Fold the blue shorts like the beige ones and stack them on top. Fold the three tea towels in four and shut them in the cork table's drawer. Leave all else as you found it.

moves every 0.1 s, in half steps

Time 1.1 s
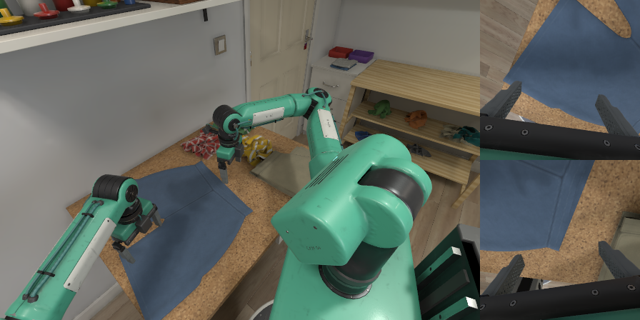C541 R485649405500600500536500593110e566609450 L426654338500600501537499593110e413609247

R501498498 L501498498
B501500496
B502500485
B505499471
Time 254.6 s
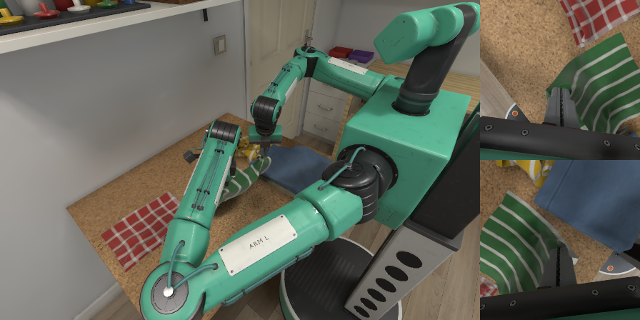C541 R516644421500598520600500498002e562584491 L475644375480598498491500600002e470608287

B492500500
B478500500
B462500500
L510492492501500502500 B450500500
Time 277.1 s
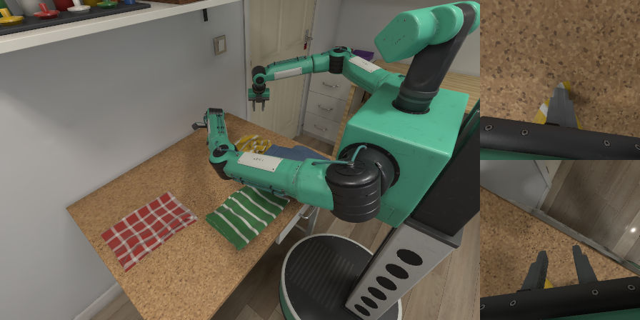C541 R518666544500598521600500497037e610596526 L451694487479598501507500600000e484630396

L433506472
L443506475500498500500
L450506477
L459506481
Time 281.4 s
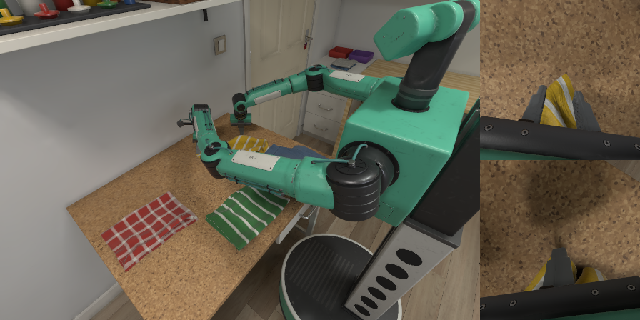C541 R493691522501598520600500497000e584611513 L439685481479598501507500600039e479624392

R501518496
R501516496
R501514496
R503512497
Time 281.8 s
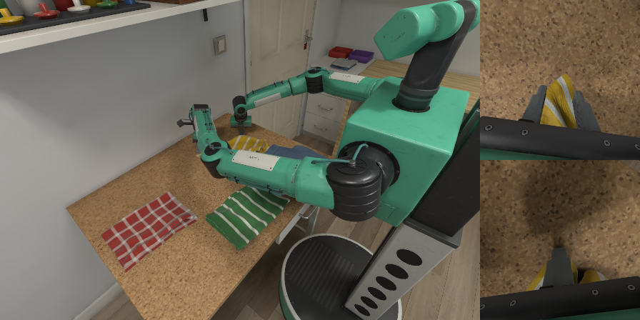C541 R493694522501598521600500497000e583613513 L439685481479598501507500600039e479624392

R503512497500500500500
hold
hold
R482512520500500500500e470508480
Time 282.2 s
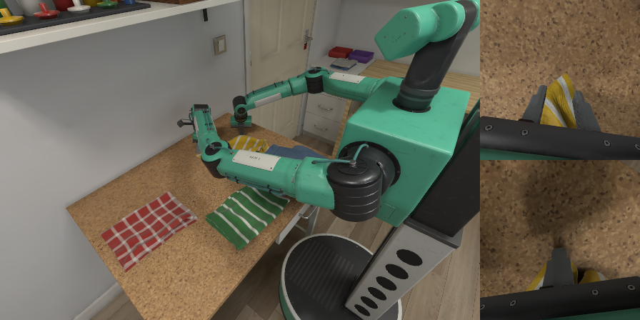C541 R493694522500598521600500497000e583613513 L439685481479598501507500600039e479624392

R462512542502498501500
R453512554504498501500
R458512551504498501500
R463512546506498502500
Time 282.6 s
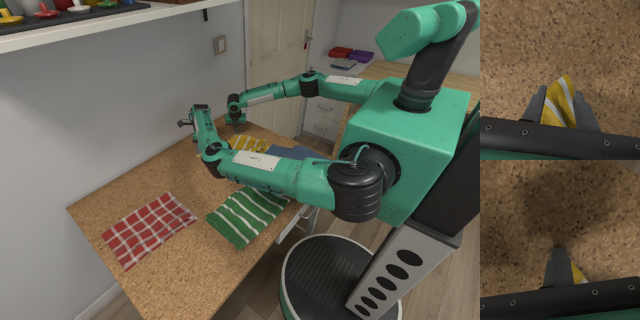C541 R485694530501598521600500499000e574615505 L439685481479598501507500600039e479624392

R469512539
R475510533506498502500
R480510528
R488510522506498502500
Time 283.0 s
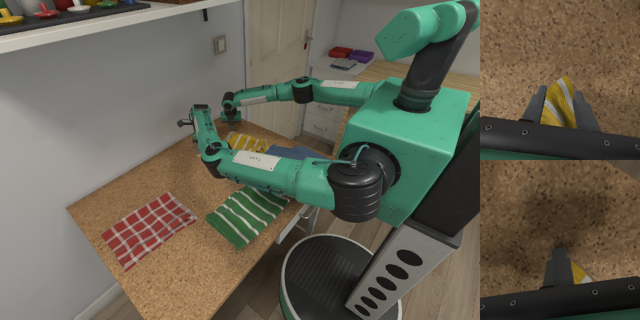C541 R479694537500597523600500500000e566617497 L439685481479598501507500600039e479624393

R494506513
R498486506
R501462498499500502519
R502452492498500501500
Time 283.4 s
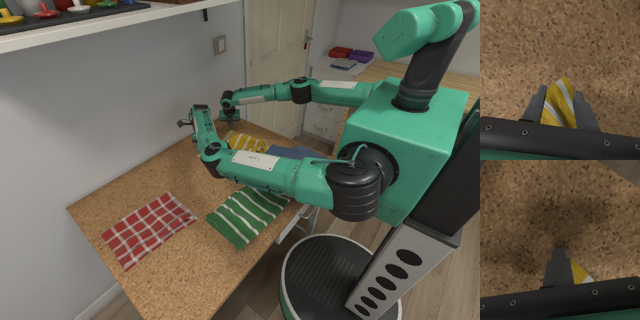C541 R478692538500597524600500501000e565616497 L439686481479598501507500600039e479624392

R505458489496500501538
R506472487
R503482488496500499500
R502492492
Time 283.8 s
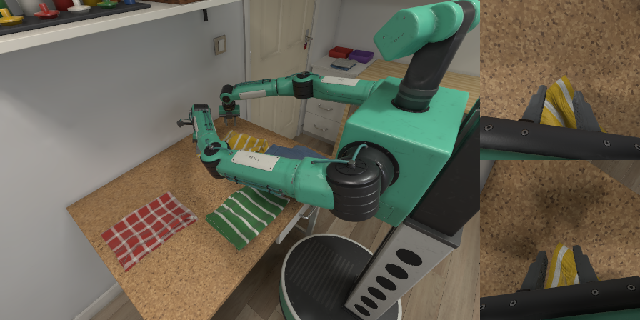C541 R478685536500598522600500501038e567612499 L439685481479598501507500600039e479624392

hold
hold
R505496497
hold
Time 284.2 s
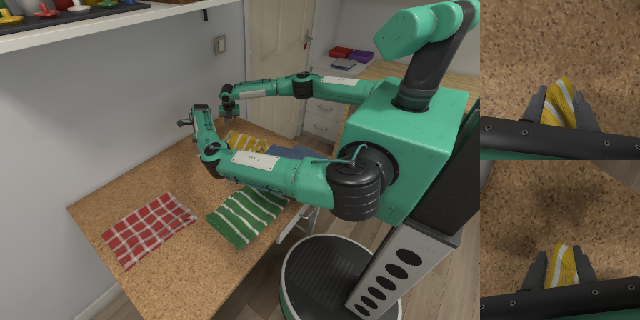C541 R478684536500598521600500501038e567612499 L439685481479598501507500600039e479624392

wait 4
R505498497
hold
R505498497
hold
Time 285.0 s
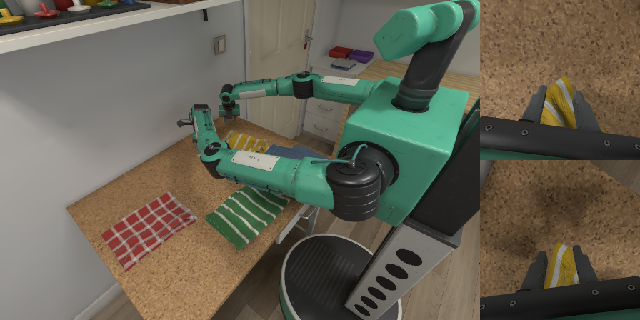C541 R478685536500598521600500501038e567612499 L439685481479598501507500600039e479624392

hold
R506514487499494502500e499504498 L506512500500486500500
R507530475499488502497e505512503 L513526499500472500497
R506534477500486500500e499518498 L516530500500468500500
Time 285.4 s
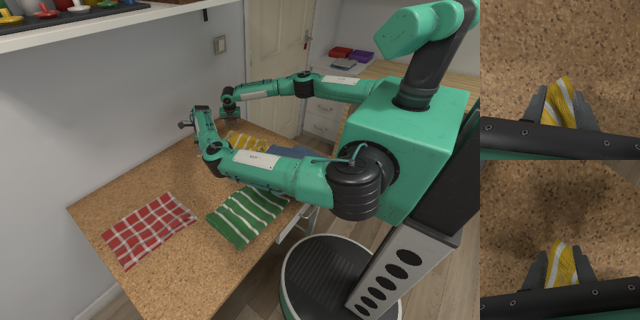C541 R479688534499598521600500505035e569612501 L440688482480598499496500600036e481625394

R505528483500488500500 L511526499499470502500
R503520490500492500500 L505518497499482502500
R503516495 L503514497500494500500
R503512497 L503514497
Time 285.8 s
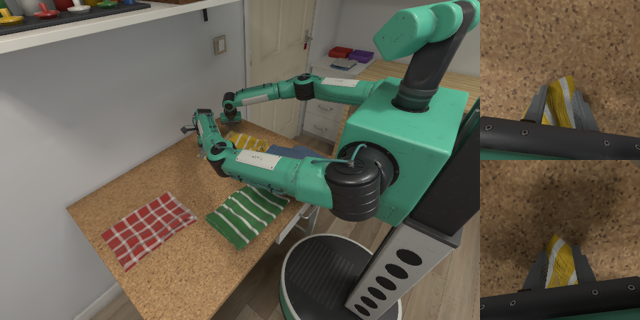C541 R479693532498598520599500511035e569615501 L441693482479598496482500598036e483627397

R503512497 L502512499
R502512499 L502508499
R502514499 L502510499
hold
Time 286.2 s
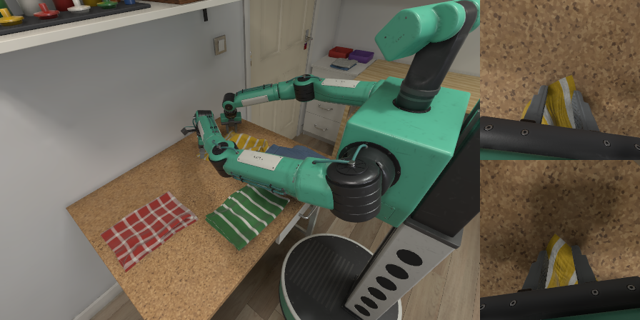C541 R479694532498598521599500511035e569616500 L441694482479598497482500598036e484628397

hold
R503514497500500500495 L502510499500500500495
hold
R501514496
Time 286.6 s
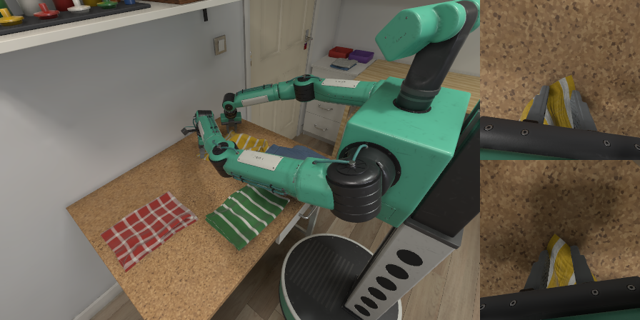C541 R479694532498598521599500511031e569616500 L441694482479598497482499598032e484628397

hold
R501514496500500500494 L502510499499500498494
hold
hold
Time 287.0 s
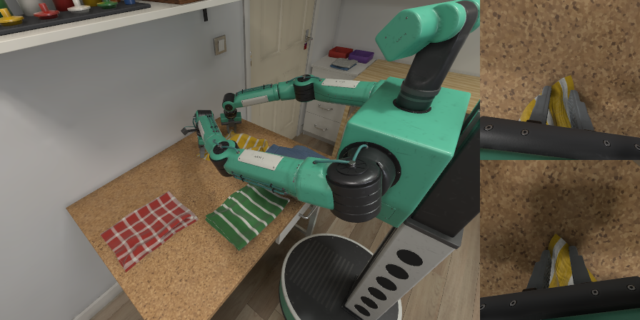C541 R479694531498598521599500511027e568616500 L441694482480598496482500598026e485627398

hold
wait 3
R500500500 L501500498500500500500
hold
L501500498
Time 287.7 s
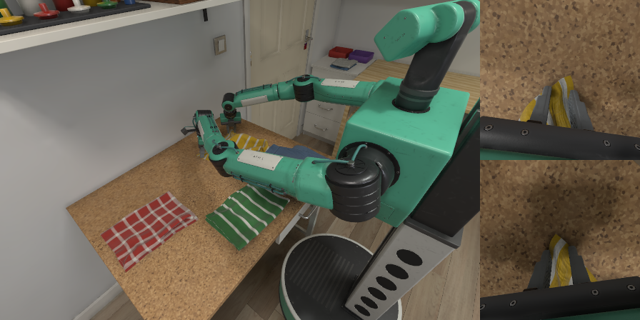C541 R479694532498598521599500511025e568616500 L441694482480598496482500598026e484628397

hold
hold
R502506499 L501504498
R502510499 L501508498
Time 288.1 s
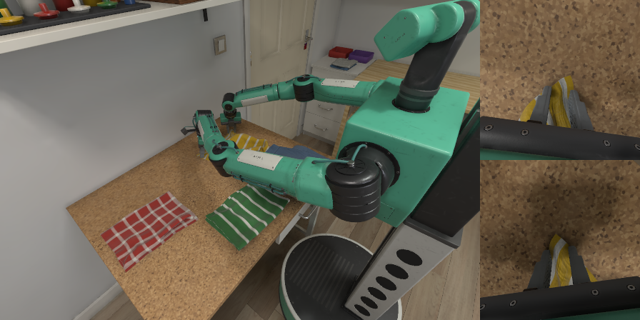C541 R479694532498598521599500511025e569616500 L441694482480598496482500598026e484627398

R502512499 L501512498
R502514499
R502514499500500500494 L501514498500500500494
hold
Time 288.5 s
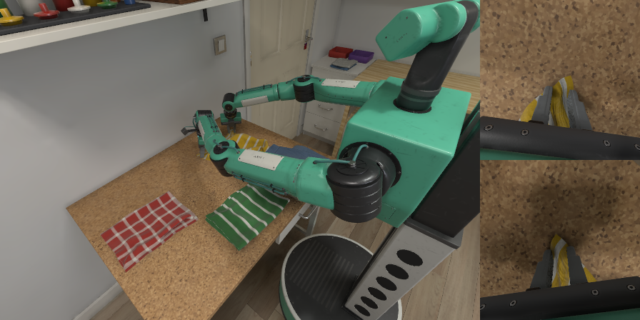C541 R479694532498598521599500511021e568616500 L441694482479598497482499598023e485628398

hold
R501514498
R501514496500500500496 L502514499500500500495
hold
